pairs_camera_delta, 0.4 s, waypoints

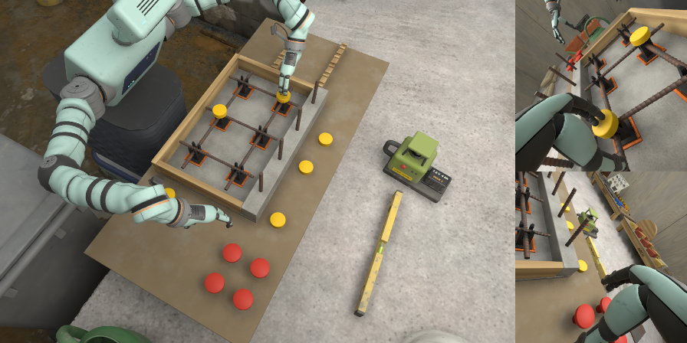R -122 128 900, -1 47 88, 99 -10 6, 81, tips 13 -11 103, 18 90 104, 3 89 106. L 89 -285 1198, 0 47 88, 23 -86 46, 56, tips 12 -5 104, 18 -73 105, 3 -74 105. Base. Camera 1217, 0 -47 -88

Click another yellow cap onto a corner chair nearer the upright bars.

R: position x=+0 y=+0 z=+0 rotation rx=+0.0 ry=-0.1 rz=+0.0 thumb thumb_x=+0 thumb_y=+0 thumb_z=+1 index index_x=+0 index_y=+0 index_z=+0 middle middle_x=+0 middle_y=+0 middle_z=+0 | L: position x=+0 y=+7 z=+14 rotation rx=+0.5 ry=+0.0 rz=+0.0 grip=-1 thumb thumb_x=+0 thumb_y=+1 thumb_z=+0 index index_x=+0 index_y=+0 index_z=+0 middle middle_x=+1 middle_y=+1 middle_z=+0
